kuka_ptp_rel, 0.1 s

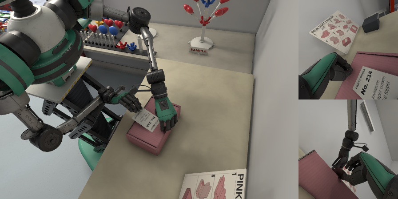R joints 14 18 -81 95 -91 -95 85, 368 -20 105, 86 -37 -35, 41 11 91, 16, tips 15 31 124, 21 62 125, 4 62 125, -12 63 121, -27 65 109. L joints 67 27 -87 89 58 -35 16, 501 -67 87, 4 -16 -99, -61 78 -15, 0, tips 15 -47 123, 22 -53 126, 4 -51 124, -13 -49 121, -28 -53 109. Torso joints 309. Base. Camera 642 -407 773, -29 54 -79, 93 34 -11

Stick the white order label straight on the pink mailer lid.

R: PTP_REL {A1 0.03, A2 0.02, A3 0.05, A4 -0.25, A5 0.06, A6 0.05, A7 0.26}
R: GRIP(11.1)
R: SET_index({index_x 0.0, index_y -1.3, index_z 0.0})
